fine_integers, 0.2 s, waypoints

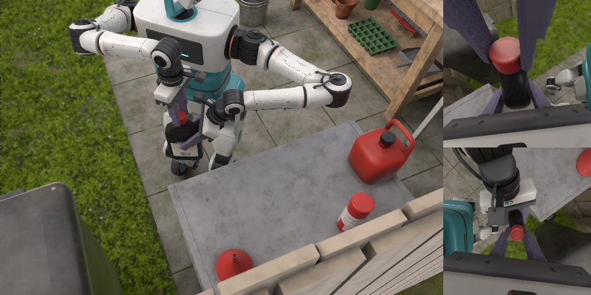R 356 117 230, -1 1 -100, 100 -3 -1, 38. L 354 120 106, 21 -59 -78, -94 -34 1, 55. Camera 948 532 1121, -50 -23 -83, -39 92 -2
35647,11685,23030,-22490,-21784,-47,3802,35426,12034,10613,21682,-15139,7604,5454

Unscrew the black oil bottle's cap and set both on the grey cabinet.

35642,11584,23052,-16845,-26531,-39,2830,35365,12106,10813,21670,-15126,7605,4475
